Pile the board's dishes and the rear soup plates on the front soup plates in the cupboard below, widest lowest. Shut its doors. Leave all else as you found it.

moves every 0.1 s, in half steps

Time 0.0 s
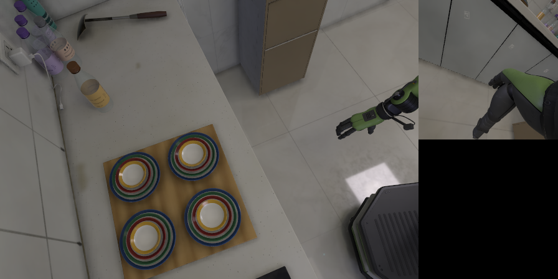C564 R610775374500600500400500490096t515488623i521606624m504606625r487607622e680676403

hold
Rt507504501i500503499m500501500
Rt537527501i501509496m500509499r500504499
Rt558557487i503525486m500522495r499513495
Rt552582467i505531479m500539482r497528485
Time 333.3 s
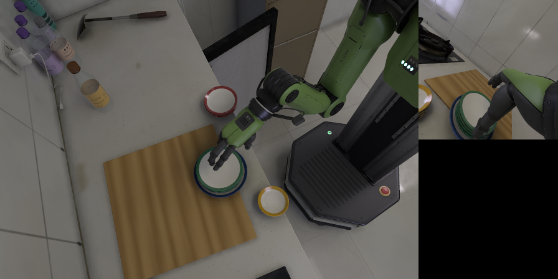C564 R493684322471593479425464445096t515488623i524606624m507606625r490540566e564702371

B458500503
B472501502
B487501500
hold
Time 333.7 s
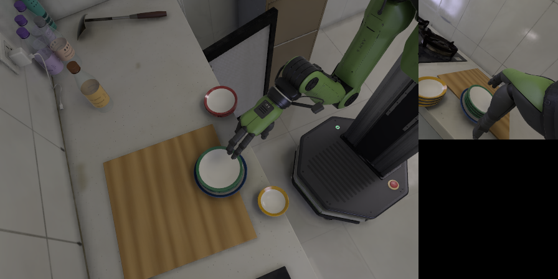C564 R503684328471593478425464445096t515488623i524606624m507606625r490540566e575702378

hold
hold
hold
hold
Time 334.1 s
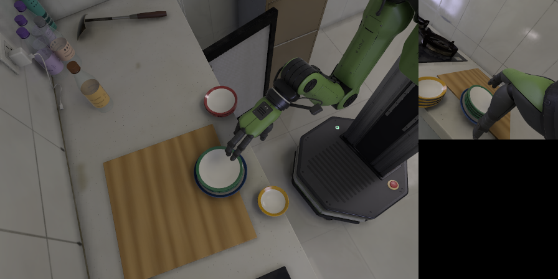C564 R502684327471593479425464445096t515488623i524606624m507606625r490540566e575702377

hold
hold
R502502504491502511500t500509501i500493501m500492500 B500500500
R504506509483504525500t500514501i500488501m500488500
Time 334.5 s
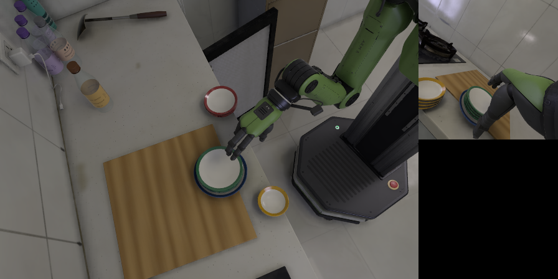C564 R502685327466591475427458447096t515491623i524602625m507602625r490540566e577703378

R506506510480506527500t500515501i500487500m500488500
R506506510480506527500i500488500m500488500
R504506509481506528500t500506501i500488500m500488500
R504506509482504527500t500506499i500488500m500488500
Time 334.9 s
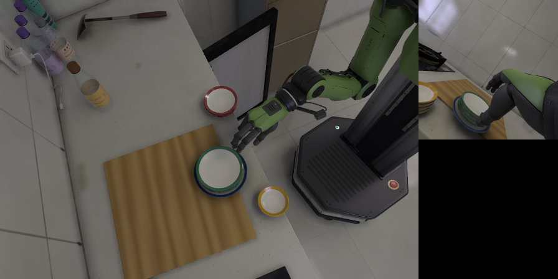C564 R502685329447577465436436457065t515506626i524585625m507586625r490540566e592706387

R505506507482504527500t500500498i500495500m500495500
R503506506484506528500t500506499i500495500m500495500
R502506508484504528500t500500499i500498500m500498500
R502506508483504525500t500512500i499492500m500492499r500500498
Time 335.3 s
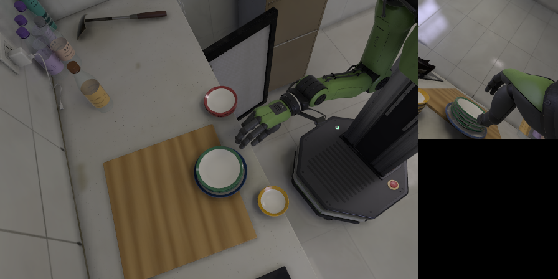C564 R502686331432560458449420468056t515509624i524579625m507580625r490540566e603706393

R501504505489502515500t500504500i500499500m500498500r499500500
Rt500501500r500500501
Rt500501500
Rt500501500
hold
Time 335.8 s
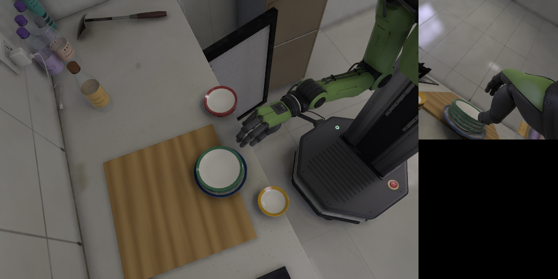C564 R502686331429556457452417471049t515514625i524578625m507578625r490540566e605705395

hold
hold
hold
R500498500
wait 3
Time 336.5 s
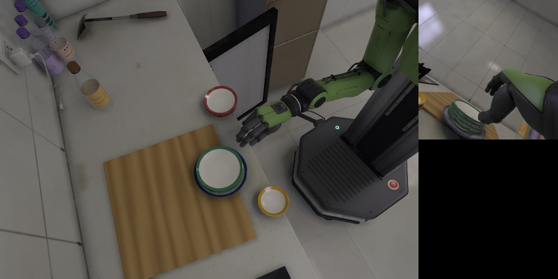C564 R502686331429556457452417471049t515515625i524578625m507578625r490540566e605705395

R492524493498500503500t500497500i500504500m500504500
R485548489497500505500
R482564487497500505500
R481566489497500505500t500498500
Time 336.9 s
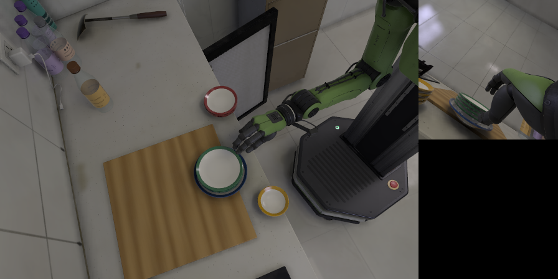C564 R500694329428553456454415473055t515512625i524582625m507582625r490540566e605705396

R483560490
R486548492499500502500
R484528491
R479510488500500500500
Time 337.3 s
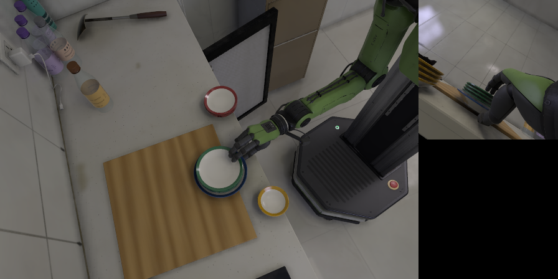C564 R495705327427551455456414473056t515511625i524582625m507582625r490540566e602706397

R476502486
R476500486501500498500
R477500484
R478500485500500500500t500505500i500496500m500496500
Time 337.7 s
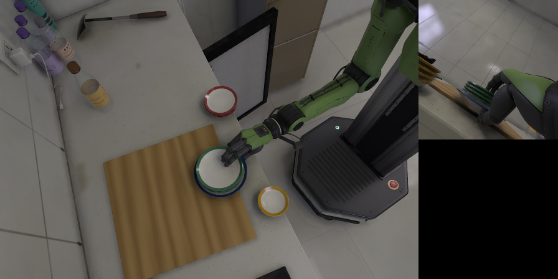C564 R491705324428552455456414473056t515511625i524582625m507582625r490540566e596706394

R486500492i500495500m500495500
R497500498t500501500i500495500
R500500500t500501500i500495500m500495500
R500502500t500500499i500495500m500495500
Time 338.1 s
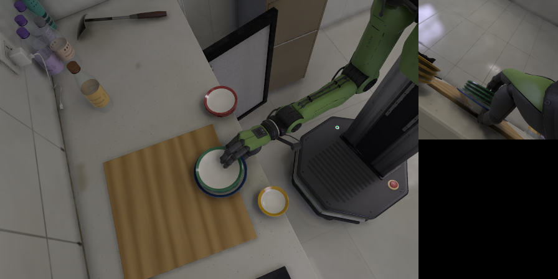C564 R489705323427551454456414473051t515510625i524576625m507576625r490540566e594706393

Rt500501500i500495500m500495500
R502504501i500495500m500495500
Ri500495500m500495500
R502504501i500495500m500495500
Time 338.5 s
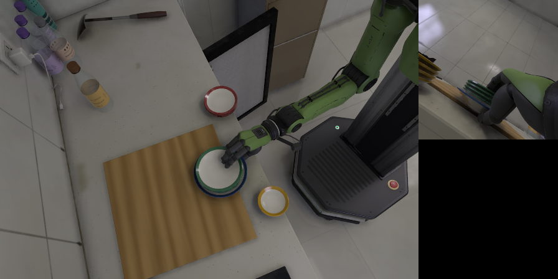C564 R490706323427551454456414473043t515512624i524570625m507570625r490540566e595706393

Rt500499500i500495500m500495500
Ri500495500m500495500
Ri500495500m500495500
Rt500505500i500499500m500499500
Rt500510499i500498499m500498499r500500498
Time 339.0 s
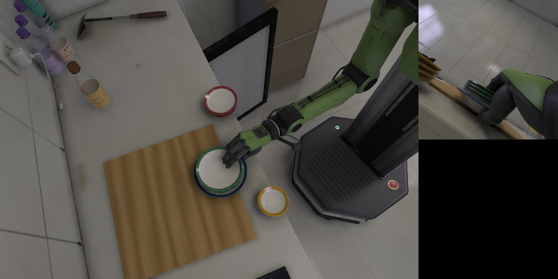C564 R490706323427551454456414473038t515512625i524565626m507566626r490540566e595706394

Rt500511499r500500497
Rt500511499i499494499m499494498
Rt501511499i499493499m499493498r500501498
Rt501512499m499492498r500501498
Rt501514498i499493498r500501498
Rt501515498i499493498m500492497r500500498
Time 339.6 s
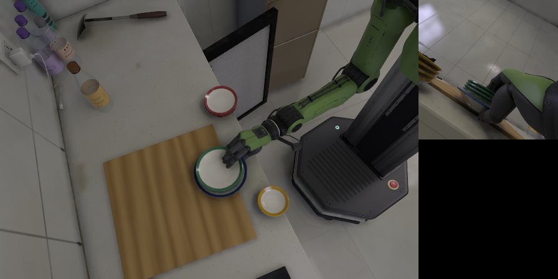C564 R490706323427551454456414473036t515515625i524565626m506566626r490541562e595706394

Rt501517498
Rt501518498i499492498m500491497r500500498
Rt501519497
Rt501520496i499491497m499490496
Rt501521496r500501499
Rt501522496i499490497m499489496
Rt502523495m500488495
Rt502524495i498489497r500500499
Rt502526495m500487495
Rt502527494i498488496
Rt502528494r500501499
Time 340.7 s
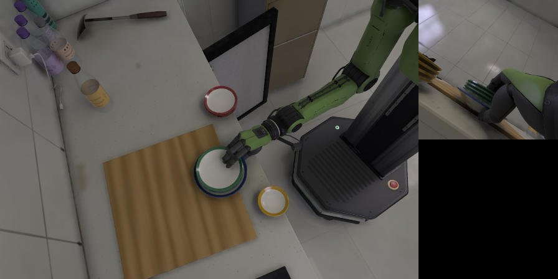C564 R490706323427551454457414473034t515515625i524564625m507566625r490543558e595706394

Rt502529493i499487496m499486494
Rt502530493m499485494r499501499
R498498499t502531492r499500499
R500494500500500500500t503532491i498486495m499484493r500500499
R500492500r500500499
R500492500
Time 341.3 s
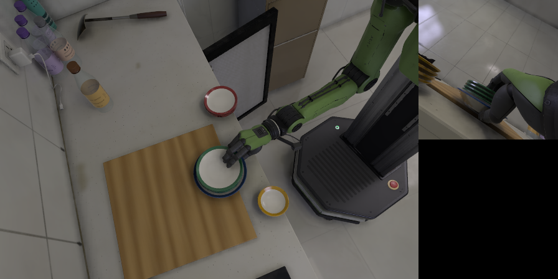C564 R490705323427550454457414474032t515516624i524563625m506565625r490543556e595706394

R502494501t502531492
R502492501m499486494r500500499
R502492501
R503488502i498488496
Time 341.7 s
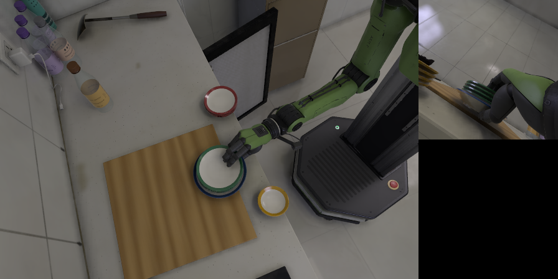C564 R490704324427550454457414474031t515517624i524562625m506563625r490543556e595706394

R503480499
R501470498t503531491
R500454500
R500444500m500489495
